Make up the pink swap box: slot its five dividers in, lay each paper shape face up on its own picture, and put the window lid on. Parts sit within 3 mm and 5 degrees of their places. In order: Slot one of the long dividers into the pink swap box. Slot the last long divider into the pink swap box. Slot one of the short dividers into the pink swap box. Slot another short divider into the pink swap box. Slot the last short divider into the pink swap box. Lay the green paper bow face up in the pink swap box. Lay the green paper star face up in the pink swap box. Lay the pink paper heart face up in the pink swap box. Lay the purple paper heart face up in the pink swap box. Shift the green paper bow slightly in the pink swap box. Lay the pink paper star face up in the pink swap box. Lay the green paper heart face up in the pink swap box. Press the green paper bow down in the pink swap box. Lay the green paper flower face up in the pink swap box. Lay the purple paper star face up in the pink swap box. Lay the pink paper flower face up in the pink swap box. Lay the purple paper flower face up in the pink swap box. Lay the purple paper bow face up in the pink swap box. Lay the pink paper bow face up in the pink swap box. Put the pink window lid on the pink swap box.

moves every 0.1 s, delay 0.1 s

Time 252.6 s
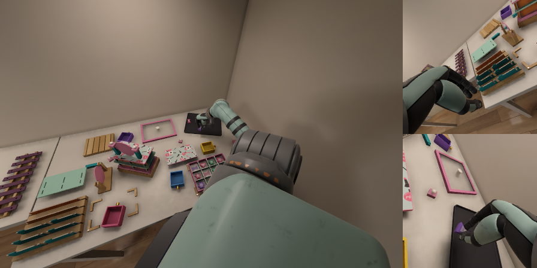C549 R505637383501600500415500552000t513530605i514548605m505537558e567605314 L382609229500600500559500419013t513474605i517448606m503448606e431618177 E441546

R499498484499481501500e506495501
R499498485499481500500e505495503
R499498485500481500500
R498498484500481500500
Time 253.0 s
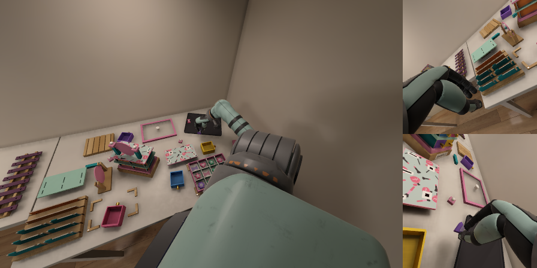C549 R505637377500600500403500525000t514530605i514548605m505537558e570603315 L382608229500600500559500419013t513474605i517448606m503448606e431618177 E441546

R498498484500481500500
R499498484500481500500
R499498485499481500500
R499498485499481500500
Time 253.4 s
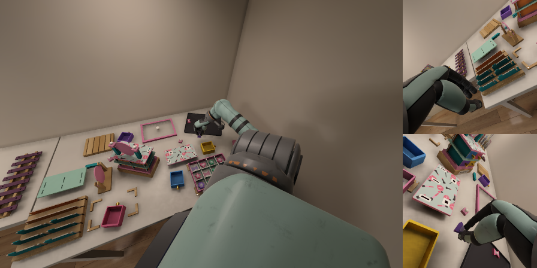C549 R504637371500600501400500499000t514530605i514548605m505537558e571601316 L382608229500600500559500419013t513474605i517448606m503448606e431618177 E441546

R499498485500483500500
R499498490500490500500
Re497502500
Rt500506498
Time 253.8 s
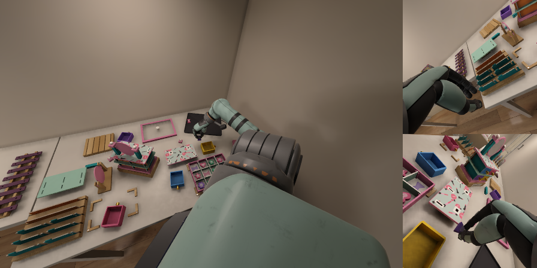C549 R503637366500600500402500479000t514530605i514548605m505537558e572599318 L382608229500600500559500419013t513474605i517448606m503448606e431618177 E441546

R501498499500500500500
R501499498500498500500
R499498493500492500500
R498498487500485500500
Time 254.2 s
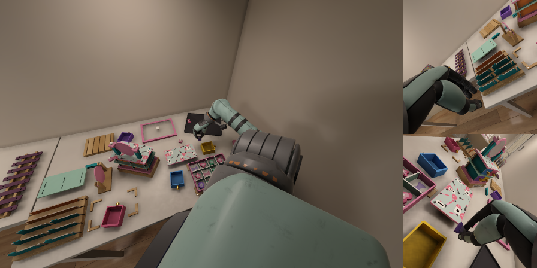C549 R503637366500600500403500476000t513530605i514548605m505537558e571600318 L382609229500600500559500419013t513474605i517448606m503448606e431618177 E441546

R498498484500481500500
R499498484500481500500
R499498485500481500500
R498498485500481500500
